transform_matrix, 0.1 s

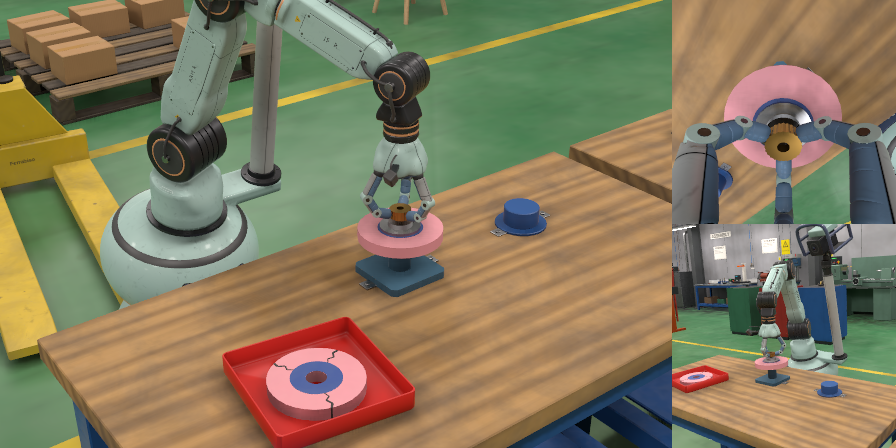R 417 175 967, 0 -1 -100, -98 -19 0, 31, tips 0 -24 132, 20 11 132, -20 12 131. Base. Camera 1614 -777 1786, -72 49 -48, 57 82 -2
matrix: 0.195 -0.981 0.002 0.417 -0.981 -0.195 -0.005 0.175 0.006 -0.001 -1.000 0.967; gripper: 0.031; thumb: 0.000 -0.024 0.132; index: 0.020 0.011 0.132; middle: -0.020 0.012 0.131
base: 0.000 0.000 0.000

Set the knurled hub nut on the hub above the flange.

matrix: 0.004 -1.000 0.003 0.418 -1.000 -0.004 0.003 0.175 -0.003 -0.003 -1.000 0.968; gripper: 0.016; thumb: 0.000 -0.017 0.128; index: 0.009 0.005 0.125; middle: -0.010 0.005 0.125
